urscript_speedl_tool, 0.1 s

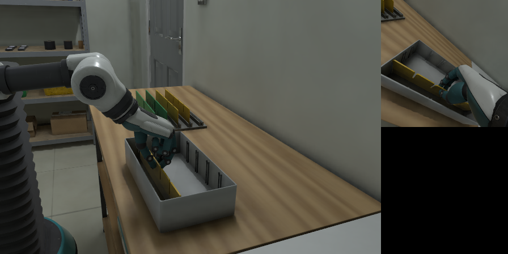R -66 311 600, 6 100 2, 93 -6 35, 0, tips 16 39 124, 25 52 126, 7 53 125, -10 43 56, -22 42 51. Base. Camera 375, 1 35 94, 100 -2 0

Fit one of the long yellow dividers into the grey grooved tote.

speedl(in_tool([0.000, 0.000, 0.000, 0.00, 0.00, 0.00]), a=5)
rq_move(255)
set_thumb([0.000, 0.000, 0.000])
set_index([0.000, 0.000, 0.000])
set_middle([0.000, 0.000, 0.000])
set_ring([0.000, 0.000, 0.000])
set_little([0.000, 0.000, 0.000])
set_base([0.000, 0.000, 0.00])
